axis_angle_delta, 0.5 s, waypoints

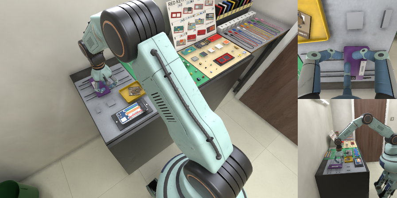R 568 71 39, -1 0 -100, 54 84 -1, 26, tips 0 -21 133, 19 11 133, -18 10 133. Camera 29 169 643, 47 -33 -82, -57 -82 0

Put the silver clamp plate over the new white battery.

position: 7.9 3.8 0.0; rotation: 0.06 -0.15 0.99 2.2; gripper: 2.6; thumb: 0.0 0.0 0.0; index: 0.0 0.0 0.0; middle: 0.0 0.0 0.0
